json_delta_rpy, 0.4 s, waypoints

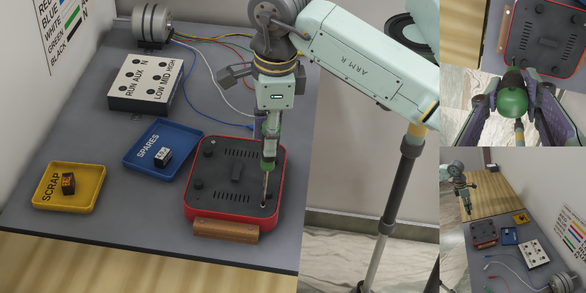R 518 163 223, 0 0 -100, -4 -100 0, 31. Base. Camera 659 885 886, -6 -73 -68, -100 8 0

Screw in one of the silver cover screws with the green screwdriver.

{"arm": {"position": {"x": 2.5, "y": 0.5, "z": -3.0}, "rotation": {"roll": 0.3, "pitch": -0.1, "yaw": -51.9}, "grip": 0.01}, "base": {"forward": 0.0, "left": -0.1, "turn_left": 0.0}}
